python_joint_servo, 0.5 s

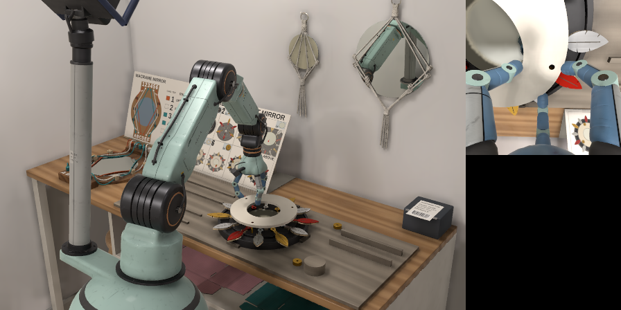R joints -15 41 85 -4 48 -42, 532 144 79, -1 -2 -100, 50 86 -3, 59, tips 0 -40 147, 31 17 146, -32 17 146. Torso joints 259. Base. Camera -857 -932 950, 71 59 -38, 64 -77 -2
arm.servo_j([-0.261, 0.708, 1.476, -0.076, 0.831, -0.734])
arm.gripper.move(0.059)
arm.move_thumb(0.000, -0.040, 0.147)
arm.move_index(0.031, 0.017, 0.146)
arm.move_middle(-0.032, 0.017, 0.146)
torso.move(0.259)
base.move(0.000, 0.000, 0.000)

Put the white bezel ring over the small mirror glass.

arm.servo_j([-0.271, 0.748, 1.444, -0.097, 0.848, -0.719])
arm.gripper.move(0.044)
arm.move_thumb(0.000, -0.029, 0.144)
arm.move_index(0.026, 0.010, 0.144)
arm.move_middle(-0.025, 0.010, 0.144)
